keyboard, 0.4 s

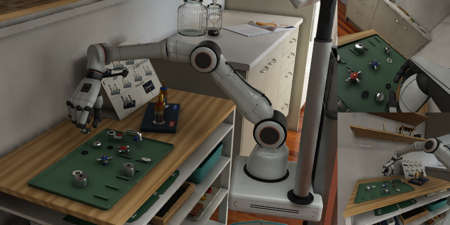R -283 774 1603, 0 100 1, -36 1 -93, 15, tips 24 41 155, 24 92 156, 9 62 106, -14 57 94, -30 55 85. Base. Camera 857, 1 40 92, 100 -1 0

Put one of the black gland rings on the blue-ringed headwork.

> a22 f33 s31 q13
